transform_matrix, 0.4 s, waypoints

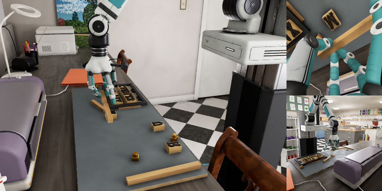R 618 24 113, 1 1 -100, 99 11 1, 12, tips 0 -17 146, 89 -29 145, 7 11 145, -7 10 145, -96 -31 142. Base. Camera 622 858 436, -18 -91 -37, -98 19 1
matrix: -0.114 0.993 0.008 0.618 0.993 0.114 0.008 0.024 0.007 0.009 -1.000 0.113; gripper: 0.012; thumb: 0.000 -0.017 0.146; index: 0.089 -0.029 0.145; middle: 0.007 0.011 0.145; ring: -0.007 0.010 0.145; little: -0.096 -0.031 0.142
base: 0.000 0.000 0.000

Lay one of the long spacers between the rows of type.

matrix: -0.106 0.994 0.005 0.586 0.994 0.106 -0.001 -0.084 -0.001 0.005 -1.000 0.111; gripper: 0.000; thumb: 0.000 -0.010 0.142; middle: 0.003 0.004 0.142; ring: -0.003 0.004 0.141; little: -0.091 -0.030 0.144
